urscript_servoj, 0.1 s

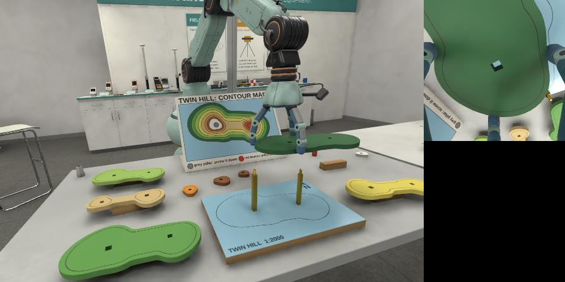R joints -8 46 75 -1 55 66, 606 82 965, 1 0 -100, 53 -85 1, 131, tips 0 -79 147, 63 35 148, -61 34 148. Torso joints 322. Base. Camera 1064 -228 1128, -93 25 -28, 28 96 -5
servoj([-0.1352, 0.8017, 1.3104, -0.0143, 0.9573, 1.1522])
rq_move(20)
set_thumb([0.000, -0.079, 0.147])
set_index([0.063, 0.035, 0.148])
set_middle([-0.061, 0.034, 0.148])
set_torso([0.322])
set_base([0.000, 0.000, 0.0000])

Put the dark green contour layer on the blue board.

servoj([-0.1055, 0.8136, 1.2867, -0.0074, 0.9664, 1.1191])
rq_move(47)
set_thumb([0.000, -0.043, 0.151])
set_index([0.011, 0.005, 0.143])
set_middle([-0.011, 0.008, 0.143])
